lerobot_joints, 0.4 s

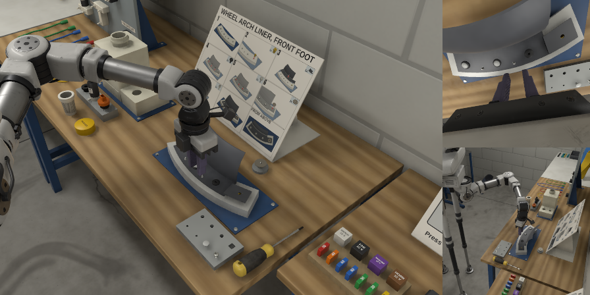R joints -33 99 92 113 83 85 125, 659 -183 79, 1 1 -100, -42 -91 -1, 26. Torso joints 647. Base. Camera 1 -598 814, 67 35 -66, 46 -89 0
{"j1.pos": -32.6, "j2.pos": 98.7, "j3.pos": 92.0, "j4.pos": 112.7, "j5.pos": 83.1, "j6.pos": 85.1, "j7.pos": 124.9, "grip.pos": 24, "t1.pos": 647.0, "forward.pos": 0.0, "left.pos": 0.0, "turn_left.pos": 0.0}

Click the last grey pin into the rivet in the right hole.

{"j1.pos": -24.8, "j2.pos": 99.7, "j3.pos": 91.3, "j4.pos": 121.0, "j5.pos": 82.3, "j6.pos": 84.0, "j7.pos": 108.1, "grip.pos": 24, "t1.pos": 647.0, "forward.pos": 0.1, "left.pos": -0.1, "turn_left.pos": 0.0}
